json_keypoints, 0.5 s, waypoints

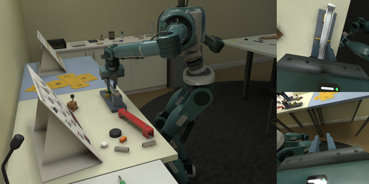R 80 -400 125, 68 57 -47, 64 -77 0, 25. L 367 326 85, 18 -32 -93, -88 -48 0, 21. Base. Camera 37 1472 524, 16 -92 -37, -99 -15 -4
{"right": {"points": [-1.2, -467.6, 181.6, 65.8, -382.6, 125.1, 94.6, -417.0, 125.2]}, "left": {"points": [345.7, 364.4, 196.3, 349.3, 315.6, 84.8, 385.5, 335.6, 84.9]}, "base": [0.0, 0.0, 0.000]}

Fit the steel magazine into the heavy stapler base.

{"left": {"points": [345.0, 364.7, 183.7, 351.8, 317.7, 72.1, 381.9, 334.3, 72.2]}, "base": [0.1, 0.1, 0.000]}
